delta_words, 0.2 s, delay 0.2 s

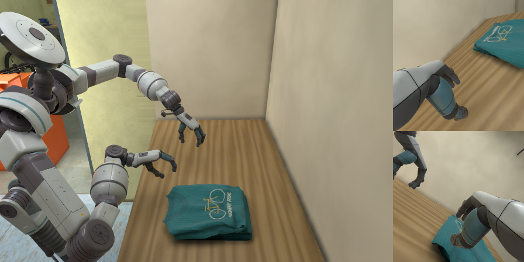R -149 839 1143, 61 79 3, 79 -61 4, 52, tips 21 22 153, 30 94 155, 6 94 155. L -44 845 1416, 0 100 0, -94 0 34, 72, tips 21 -12 153, 30 -104 155, 6 -104 155. Base. Camera 994, -1 48 88, 100 1 0

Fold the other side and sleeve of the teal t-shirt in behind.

R left 5 down 35 away 13 cw 1 tipright 2 open 4t500498500i500502500m500502500 L right 0 open 1t500501500i500500500m500500500 B500500500
